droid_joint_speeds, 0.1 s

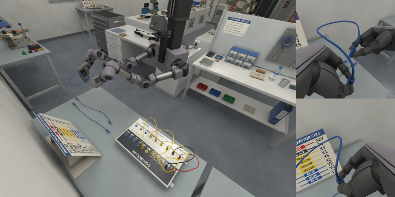R joints 72 -7 56 19 -82 49, 776 -82 302, 9 75 -65, 95 -27 -18, 1, tips 14 34 124, 21 56 126, 5 45 63, -12 43 56, -28 40 51. L joints 72 -14 59 28 -95 33, 700 -15 302, -24 -66 -71, -97 17 17, 2, tips 14 -34 124, 21 -58 125, 5 -44 66, -12 -42 59, -28 -39 53. Torso joints 338. Base. Camera 846 890 936, -42 -60 -68, -85 53 6

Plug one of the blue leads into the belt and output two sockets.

[0.03, 0.00, -0.05, 0.00, 0.03, -0.01, 1.00, 0.000, 0.000, 0.000, 0.000, 0.000, 0.000, 0.000, 0.000, 0.000, 0.000, 0.000, 0.000, 0.000, 0.000, 0.000, 0.02, 0.00, -0.02, 0.00, 0.00, 0.00, 1.00, 0.000, 0.000, 0.000, 0.000, 0.000, 0.000, 0.000, 0.000, 0.000, 0.000, 0.000, 0.000, 0.000, 0.000, 0.000, 0.000, 0.050, 0.022, 0.59]
